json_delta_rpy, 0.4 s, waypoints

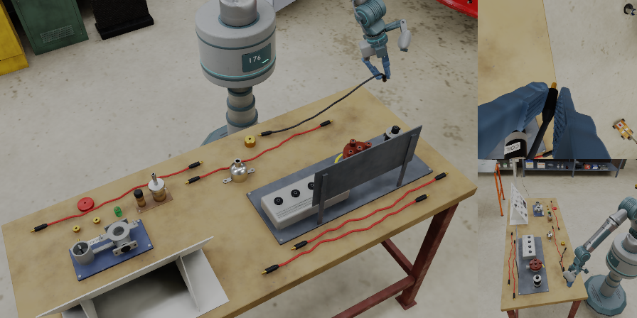R 663 206 160, 27 21 -94, 50 81 33, 13. Base. Camera 1546 -911 1212, -59 33 -73, 55 84 -6

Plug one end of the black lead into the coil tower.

{"arm": {"position": {"x": 95.7, "y": -76.7, "z": 25.9}, "rotation": {"roll": -21.2, "pitch": -10.8, "yaw": 16.7}, "grip": 0.00}}
